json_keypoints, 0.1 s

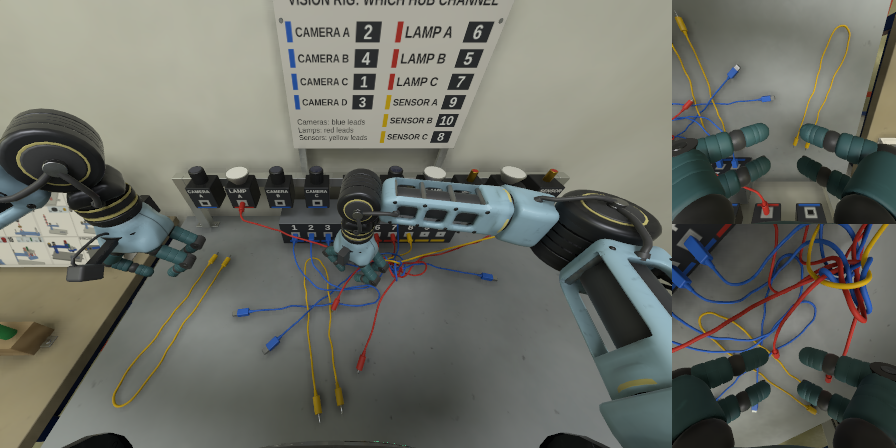R 406 -40 125, 0 -1 -100, -60 -80 1, 25, tips 19 -21 109, 19 21 109, -19 20 109, -19 -21 109. L 346 288 236, -1 0 -100, 0 100 0, 25, tips 19 21 109, 19 -21 109, -19 -21 109, -19 21 109. Base. Head 0 47. Camera 133 2 574, 68 0 -73, 0 -100 0
{"right": {"points": [406.4, -38.1, 245.4, 419.7, -21.8, 125.1, 392.8, -57.9, 125.7], "thumb": [18.6, -20.7, 108.6], "index": [18.6, 20.6, 108.9], "middle": [-18.6, 20.5, 108.8], "ring": [-18.6, -21.0, 108.6]}, "left": {"points": [346.3, 288.4, 355.9, 345.6, 311.0, 235.9, 345.5, 265.7, 235.9], "thumb": [18.6, 20.9, 108.6], "index": [18.6, -20.6, 108.8], "middle": [-18.6, -20.6, 108.8], "ring": [-18.6, 20.5, 109.2]}, "base": [0.0, 0.0, 0.000], "head": [0.000, 0.815]}

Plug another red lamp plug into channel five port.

{"right": {"points": [400.4, -14.0, 186.9, 411.5, 4.9, 66.8, 389.1, -34.6, 67.1], "thumb": [18.6, -20.6, 108.6], "index": [18.6, 20.5, 109.0], "middle": [-18.6, 20.4, 108.9], "ring": [-18.6, -21.7, 108.5]}, "left": {"points": [346.3, 288.1, 355.9, 345.6, 310.9, 235.9, 345.5, 265.2, 235.9], "thumb": [18.6, 21.0, 108.7], "index": [18.6, -20.6, 108.6], "middle": [-18.6, -20.6, 108.6], "ring": [-18.6, 20.5, 108.6]}}
